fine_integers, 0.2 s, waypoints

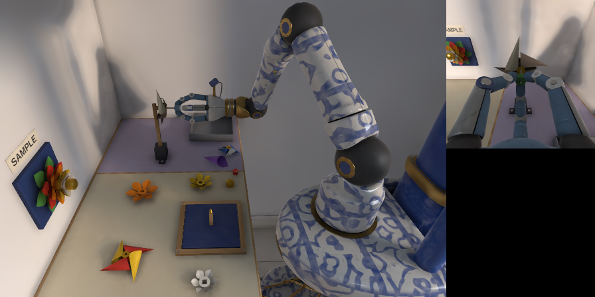R 470 -387 199, 100 -7 0, -6 -87 -50, 12, tips 0 -14 147, 12 7 147, -12 7 146. Base. Camera 413 467 660, -8 -80 -59, -100 10 0
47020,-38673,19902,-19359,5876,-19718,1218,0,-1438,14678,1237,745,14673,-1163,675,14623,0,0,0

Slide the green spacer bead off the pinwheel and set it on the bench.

44346,-38422,19873,-19353,5841,-19716,0,0,-592,14311,176,104,14069,-235,113,14150,0,-17,1
